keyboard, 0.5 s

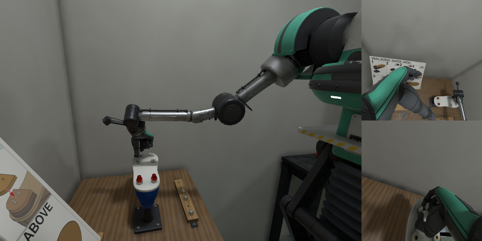R -165 324 682, 0 100 0, 11 0 99, 7, tips 18 31 106, 18 62 108, 6 44 65, -10 40 59, -22 40 53. L -38 -151 228, -13 68 72, 85 -29 43, 96, tips 15 12 123, 21 -106 124, 4 -106 125, -13 -107 122, -28 -104 102. Base. Camera 494, 1 24 97, 100 -2 0

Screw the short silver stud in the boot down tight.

R> a1 w3 q60 z7 thumb 0 -3 0 index 0 5 0 middle 0 0 7 ring 0 0 5 little 1 0 2
